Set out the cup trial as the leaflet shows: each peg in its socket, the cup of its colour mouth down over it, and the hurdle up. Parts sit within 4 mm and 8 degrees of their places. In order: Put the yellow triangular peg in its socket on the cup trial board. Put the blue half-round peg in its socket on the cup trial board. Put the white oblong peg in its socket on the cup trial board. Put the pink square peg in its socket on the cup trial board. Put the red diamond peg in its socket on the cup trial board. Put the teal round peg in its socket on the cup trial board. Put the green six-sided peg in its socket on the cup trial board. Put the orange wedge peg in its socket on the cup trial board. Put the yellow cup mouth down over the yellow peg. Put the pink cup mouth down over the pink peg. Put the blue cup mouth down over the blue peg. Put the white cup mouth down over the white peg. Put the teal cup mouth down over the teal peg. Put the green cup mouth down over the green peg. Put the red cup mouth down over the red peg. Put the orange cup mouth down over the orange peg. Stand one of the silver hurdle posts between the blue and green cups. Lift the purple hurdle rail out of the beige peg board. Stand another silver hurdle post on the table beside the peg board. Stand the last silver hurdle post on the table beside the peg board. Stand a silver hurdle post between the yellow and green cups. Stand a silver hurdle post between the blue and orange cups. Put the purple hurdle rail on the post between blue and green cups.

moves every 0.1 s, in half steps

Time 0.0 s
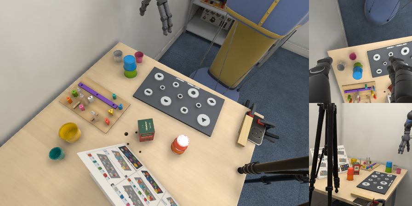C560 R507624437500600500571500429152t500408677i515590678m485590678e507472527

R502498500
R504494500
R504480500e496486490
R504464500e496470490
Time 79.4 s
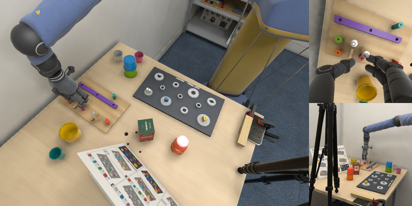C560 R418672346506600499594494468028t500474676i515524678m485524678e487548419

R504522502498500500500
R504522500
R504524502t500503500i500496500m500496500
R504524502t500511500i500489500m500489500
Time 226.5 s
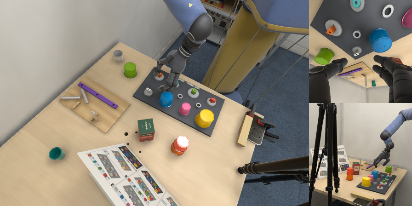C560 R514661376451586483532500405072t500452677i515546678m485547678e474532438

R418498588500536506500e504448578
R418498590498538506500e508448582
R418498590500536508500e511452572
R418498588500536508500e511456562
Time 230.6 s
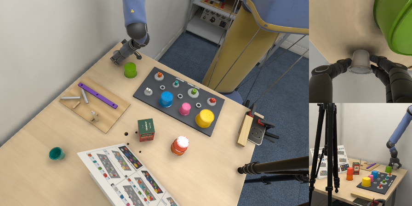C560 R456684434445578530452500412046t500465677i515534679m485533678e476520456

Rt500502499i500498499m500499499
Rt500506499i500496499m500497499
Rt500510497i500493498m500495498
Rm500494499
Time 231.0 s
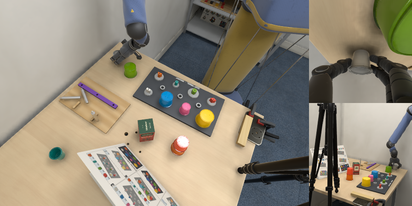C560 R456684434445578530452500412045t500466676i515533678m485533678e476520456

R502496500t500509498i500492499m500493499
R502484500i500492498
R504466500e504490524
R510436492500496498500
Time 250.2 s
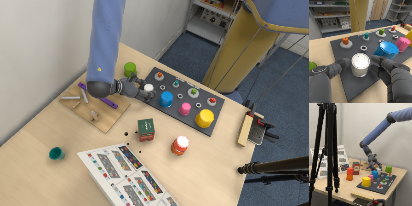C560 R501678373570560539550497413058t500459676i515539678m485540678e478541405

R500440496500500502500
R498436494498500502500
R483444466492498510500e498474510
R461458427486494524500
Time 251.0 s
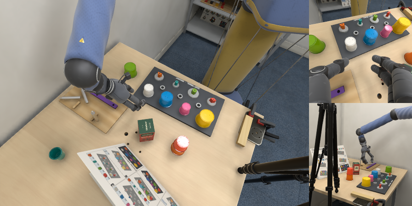C560 R486663347546584528556497417063t500456676i515542678m485542678e476532412

R432496401473492539500
R426496405471492541500
R420496412471492541500e502488496
R418496418471492541500
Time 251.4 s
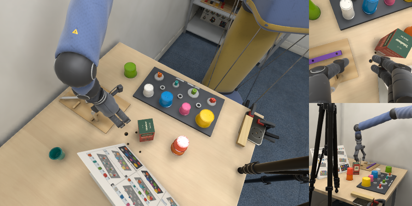C560 R468663325519598512562497421063t500456676i515542678m485542678e476530410

R412496422469494539500
R407498428469494539500
R401498434469492539500
R399498440467492539500
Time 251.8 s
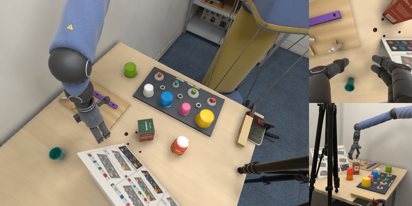C560 R446663308492599491566498425063t500456676i515542678m485542678e476530412

R395500446467494539500
R391500452467494537500e496508510
R395504454467494535500
R399510456469494533500
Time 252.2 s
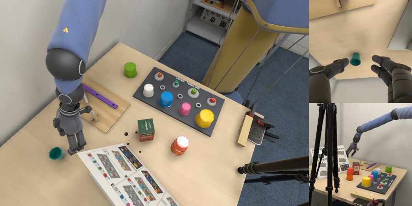C560 R422664295468589468570499429063t500456676i515542678m485542678e476532414

R419518468475494529500
R446522479480496520500
R472522491486498512500e506522482
R492516498492498506500e504522486
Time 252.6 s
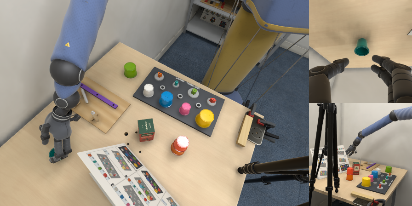C560 R408669289457579456572500430063t500456676i515542678m485542678e476535411

R500510504e504514488
Re502512486
hold
hold
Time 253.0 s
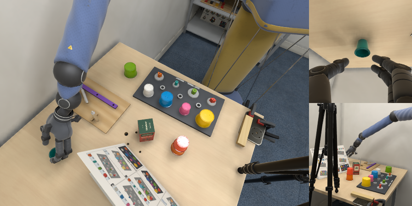C560 R408671289457578455572500431063t500456676i515542678m485542678e476537412

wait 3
R502496502
hold
hold
R500494502
hold
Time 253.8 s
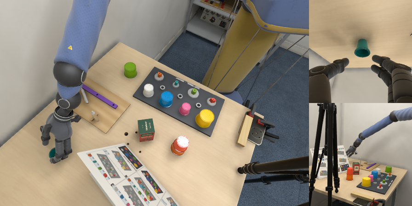C560 R407671289457578455572500431063t500456676i515542678m485542678e476537412

hold
R502508502
R504522500e507520474
R504534498
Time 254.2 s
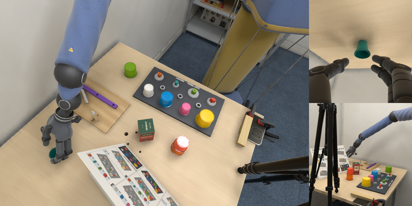C560 R407672288457578454572500431063t500456676i515542678m485542678e477538410

R504548500t500504500i500496500m500496500
R502542500t500505500i500495500m500495500
R502528500i500495500m500495500
R502518504t500505500i500495500m500495500
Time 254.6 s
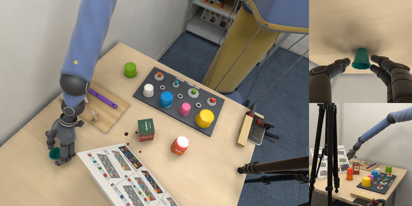C560 R407683288457578455572500431055t500460676i515538678m485538678e478542405

R504510504t500505500i500495500m500494500
R504502502i500495500m500494500
Rt500505500i500495500m500494500
Rt500505500i500495500m500494500
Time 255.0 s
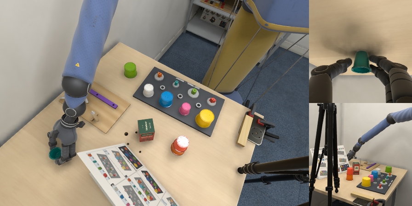C560 R407685288457578455572500431044t500465676i515532678m485531678e478543404

Ri500495500m500494500
Rt500504500i500495500m500494500
Rt500499500i500495500m500499500
Rt500503499i500498499m500498499
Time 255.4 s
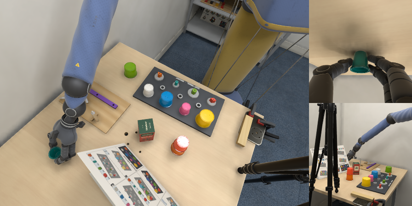C560 R407685288457578455572500431038t500467677i515528678m485527679e478543404

Rt500507498i500497498m500496498
Rt500511497i500495498m500494498
Rt500509498
R502494502i500494499m500494499
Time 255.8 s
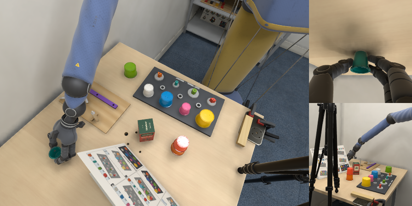C560 R407685288457578455572500431035t500470676i515528678m485526678e478543404

R502484502m500493498
R502466502
R506436504
R512408508502500500500
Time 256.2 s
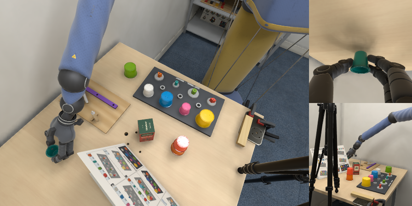C560 R408675289457578455572500431035t500470676i515528678m485526678e477540409

R524390514506500496500
R540386519508498492500
R561398527512496488500
R581416534516496486500
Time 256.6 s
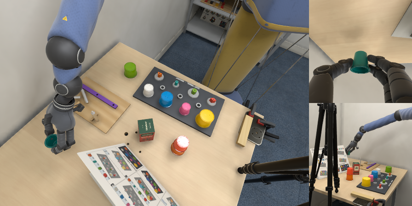C560 R419652293463583459574500432035t500470676i515528678m485526678e475534424

R597438540518496484500
R605460546520494482500
R609476550524494480500
R613488548524494480500
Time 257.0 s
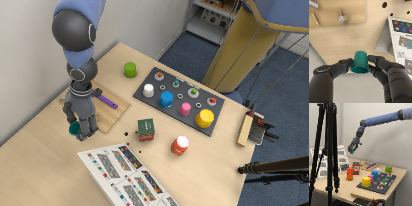C560 R442645304475592470577499436035t500470676i515528678m485526678e474531432

R617494544524494480500
R615498540526494479500
R619500532526494479500
R621500526526494479500
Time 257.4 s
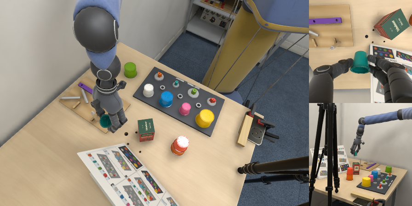C560 R468645312489598485579499439035t500470676i515528678m485526678e474531430

R624498518528494479500
R624498510528494479500
R624498500528494479500
R626498496530494479500
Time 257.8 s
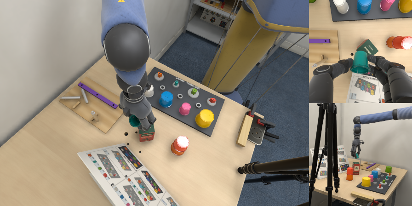C560 R495645313504600504582499443035t500470676i515528678m485526678e476532415

R624498486530494479500e522478384
R624500478528494481500e531462371
R637496467530494479500e545448347
R641492459532494481500e557454335
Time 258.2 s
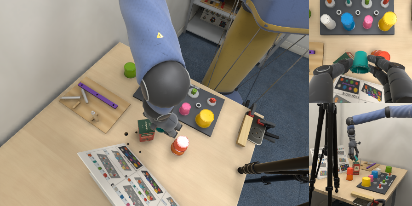C560 R520646308516596522584498446035t500470676i515528678m485526678e481527392

R633490451530494481500e567472341
R619498450528494483500e571496353
R609506450526494483500e573514363
R609510448524494484500t500508498m500495499e583518364
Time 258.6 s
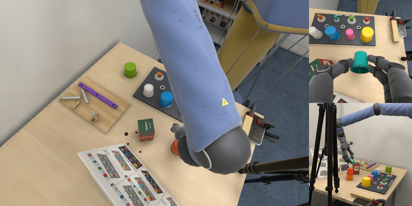C560 R546646297526587542587499450035t500470676i515528678m485526678e496524360

R601526450522496488500e592528372
R595538452520496490500e600532378
R583558458518496490500e604544388
R573576463514498490500e602562400
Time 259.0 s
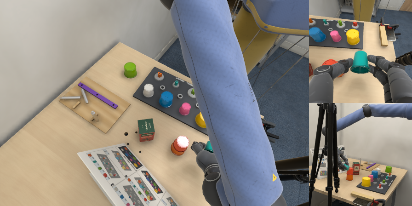C560 R566657287531577556588499453035t500470676i515528678m485526678e517530334

R558596475510498494500e600562416
R538604485506498496500e597548430
R522592492e575546447
R508564498500500500500e546544477
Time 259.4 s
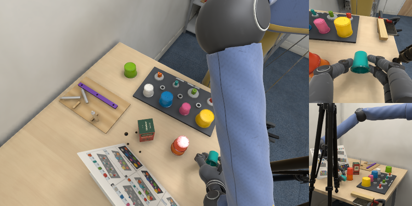C560 R574678283533572561589499454035t500470676i515528678m485526678e537541318

R502544502e526538489
R500530504e518528494
R500512502
hold
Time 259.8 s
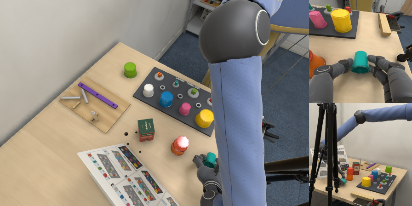C560 R574684283533572561589498454035t500470676i515528678m485526678e540546317

hold
hold
hold
hold
hold
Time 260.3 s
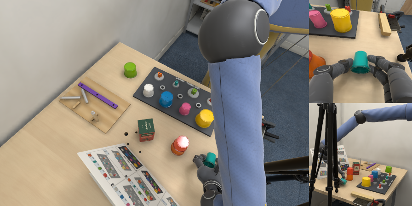C560 R574684283533573560589498454035t500470676i515528678m485526678e540546317

R502500502498500500500
R502504502
R502506504
R502508502
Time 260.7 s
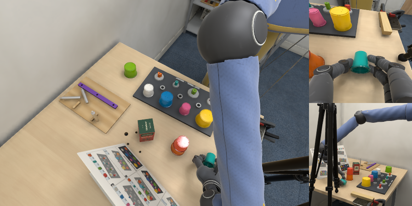C560 R574686283533573560589498454035t500470676i515528678m485526678e540547317

R502508502
R502508502
R502496502
hold
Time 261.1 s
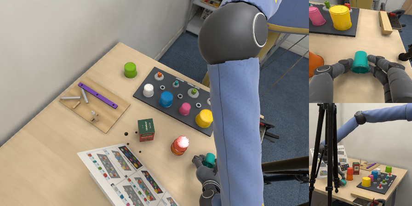C560 R574686283533573560589498454035t500470676i515528678m485526678e540548317

hold
R502496504
hold
hold
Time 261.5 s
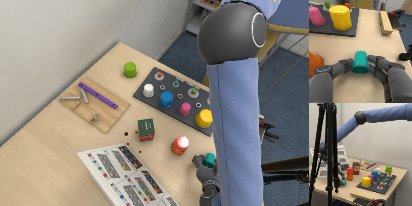C560 R574686283533573560589498454035t500470676i515528678m485526678e540548317

R502496502500500502500t500506498i500495498m500496499
R502494502t500502500i500499500m500499500
Rt500499500i500501500m500501500
Rt500498500i500502500m500502500
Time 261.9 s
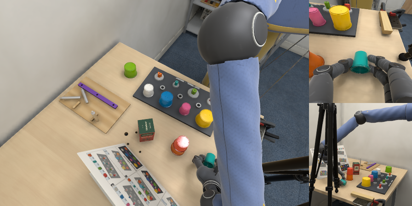C560 R574686283532573560589499454038t500468677i515529678m485528678e540548317

Rt500497500i500503500m500503500
Rt500496500i500505500m500505500
Rt500494500i500506500m500508500
Rt500496500i500505500
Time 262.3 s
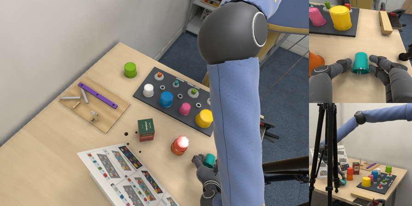C560 R574686283532573560589499454048t500463676i515534678m485534678e540548317

hold
hold
hold
hold
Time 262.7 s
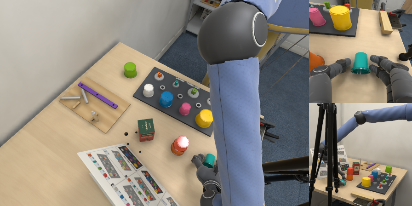C560 R574686283532573560589499454052t500462676i515536678m485537678e540548317

hold
R502496506490500504500t500497500i500503500m500503500
R502494508480500510500
R502490510468500517500
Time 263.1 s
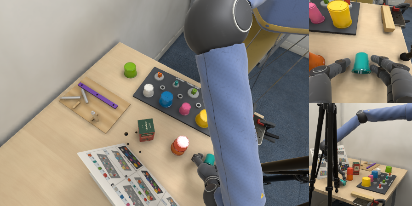C560 R574686284528581552589499454056t500460676i515538678m485539678e533545322

R506490510460500521500
R506488510456500521500
R508490510456500521500e435472557
R508492508456502521500e449474549
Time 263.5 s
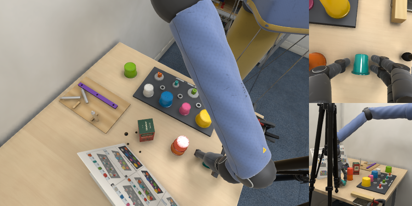C560 R575685284513596523589499455057t500460676i515539678m485539678e516537335

R506494508456500523500e457488545
R506496510456500523500e463502541
R506498512456500523500e463526545
R506496512456500521500
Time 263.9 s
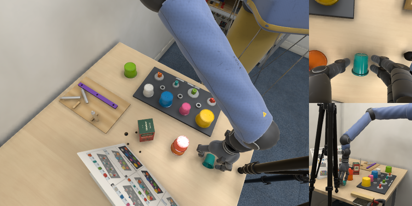C560 R575684285496599491589500455057t500460676i515539678m485539678e507537345

R506498512456500523500
R506502512456500523500
R506502510458500523500
R506504512456500525500
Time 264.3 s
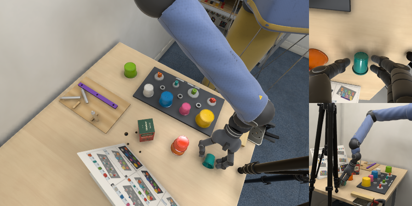C560 R576684286480589460589500454057t500460676i515539678m485539678e505542347

R506504510458500523500e506564508
R506504510466500519500e504564512
R502504510474500515500e506540504
R502502506484500510500
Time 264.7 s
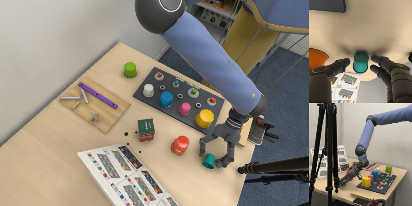C560 R576685287469575442589500454057t500460676i515539678m485539678e507553347

hold
hold
hold
hold
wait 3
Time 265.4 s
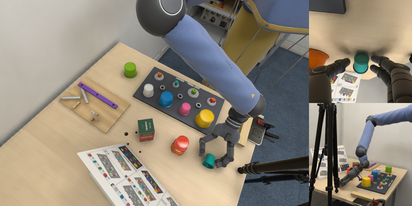C560 R576685287468574441589501454057t500460676i515539678m485539678e508555347

R504496500
hold
R504498502
hold
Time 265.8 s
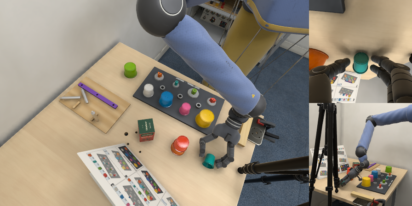C560 R576685287468574441589501454057t500460676i515539678m485539678e508555347

hold
R502494500t500501500m500499500
R502494498t500504500i500496500m500496500
R502496498500502498500t500505500i500495500m500495500
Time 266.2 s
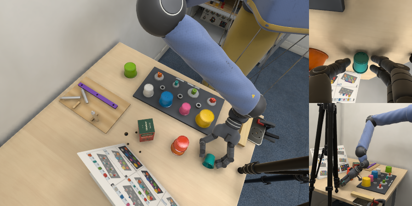C560 R576685286468574441589500453053t500462676i515537678m485537678e508555347

Rt500505500i500495500m500495500
R502496502500500500500t500505500i500495500m500495500
Rt500505500i500495500m500495500
Rt500505500i500495500m500495500
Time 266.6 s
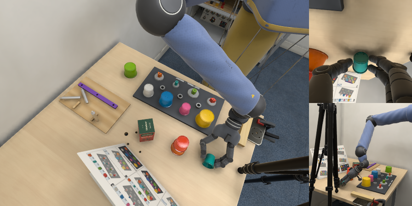C560 R576685286469574441588500453041t500468676i515531678m485531678e508554347

Rt500505500i500495500m500495500
Rt500505500i500495500m500495500
Rt500501500i500499500m500499500
Rt500504499i500497499m500497499
Rt500507497i500495498m500495498
Rt500509497i500493498m500493498
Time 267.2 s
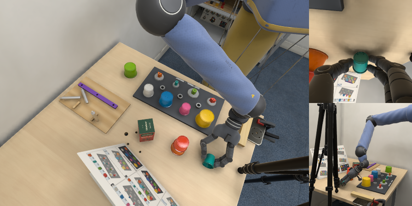C560 R576685286469574441588500453037t500470677i515529678m485529678e508554347

hold
Rt500509497i500493498
hold
Rt500509498
hold
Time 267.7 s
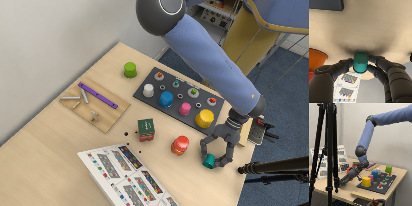C560 R576685286469574441588500453035t500471676i515529678m485528678e508554347

hold
R504484502
R502466506502500500500
R494438524510500496500e472466525
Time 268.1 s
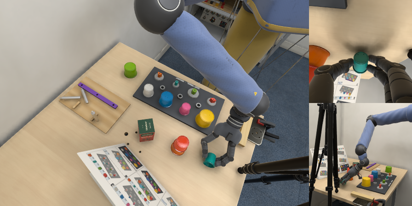C560 R576680287469576442588500453035t500471676i515529678m485528678e507554348

R485418548520500490500e459442547
R475422572532502483500
R468440593542502479500
R464460603546502477500
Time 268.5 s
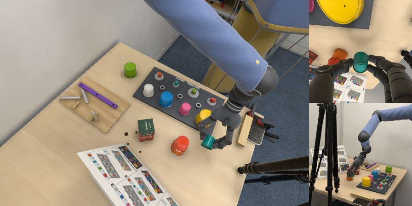C560 R569666305481591463588500453035t500471676i515529678m485528678e494541363

R462470605548502475500e442460603
R464478603550502475500e454468597
R462480605552500475500e458480597
R462482605550500475500e468482585
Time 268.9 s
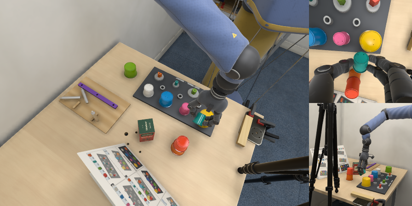C560 R561662329499600498588500453035t500471676i515529678m485528678e483534386

R462486605550502475500
R462484603550502475500
R462486605550500475500
R462488605550500475500
